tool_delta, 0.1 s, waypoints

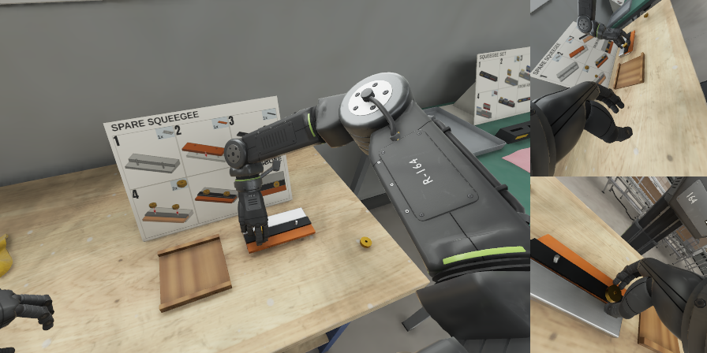R -14 506 341, -1 100 -1, 23 0 -97, 34, tips 13 16 105, 20 63 106, 5 63 106, -9 34 55, -19 34 49. L -352 413 96, 0 100 0, -57 0 -82, 34, tips 12 -16 104, 20 -62 105, 5 -62 105, -8 -34 56, -18 -33 50. Base. Head -20 43. Camera 1423, 0 68 73, 100 0 0

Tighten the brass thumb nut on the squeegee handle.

R503499500500501500499t500500500i500500500m500500500r500500500l501500499 L501499499500500500501t500500500i500501500m500500500r500500500l499500499 B500500500 E503501
